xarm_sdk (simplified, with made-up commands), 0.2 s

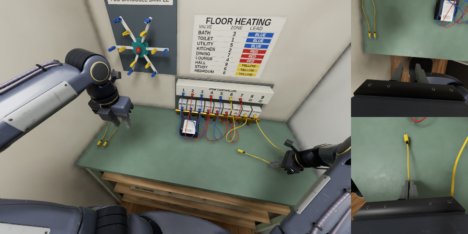R 473 -424 53, 23 36 -90, 84 -54 0, 3. L 346 259 363, 15 0 -99, 0 -100 0, 32. Base. Camera 54 14 708, 72 13 -69, 18 -98 0
right.set_servo_cartesian([473.0, -423.9, 52.8, -179.9, -25.4, 57.4])
right.set_gripper_position(22)
left.set_servo_cartesian([345.8, 258.9, 362.8, 179.9, -8.8, 0.0])
left.set_gripper_position(250)
base.move(0.0, 0.0, 0.0)

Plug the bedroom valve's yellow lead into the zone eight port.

right.set_servo_cartesian([464.6, -433.7, 31.5, -179.9, -27.6, 57.4])
right.set_gripper_position(3)
left.set_servo_cartesian([345.7, 259.1, 362.7, 179.9, -8.8, 0.0])
